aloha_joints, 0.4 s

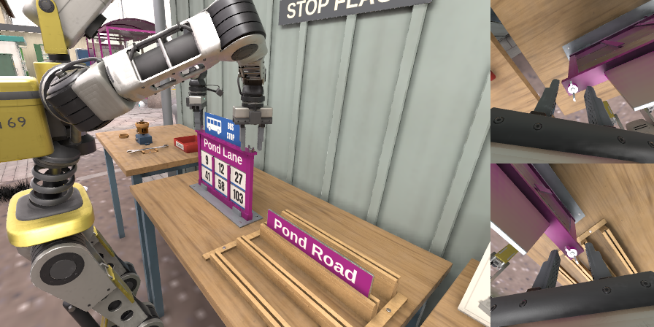R joints 123 36 -127 96 -65 72 164, 469 -195 266, 0 0 -100, 89 -45 0, 41. L joints 101 35 -97 92 99 -89 -164, 476 148 267, 0 0 -100, -64 -77 0, 41. Torso joints 436. Base. Camera -18 -779 493, 58 73 -35, 79 -61 3
[1.764, 0.615, -1.691, 1.608, 1.731, -1.555, -2.856, 0.37, 2.138, 0.634, -2.222, 1.673, -1.134, 1.265, 2.855, 0.37, 0.436, 0.000, 0.000, 0.000]

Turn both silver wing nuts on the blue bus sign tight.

[1.787, 0.614, -1.725, 1.612, 1.747, -1.532, -2.114, 0.37, 2.088, 0.664, -2.150, 1.677, -1.184, 1.306, 2.134, 0.37, 0.437, 0.000, 0.000, 0.000]
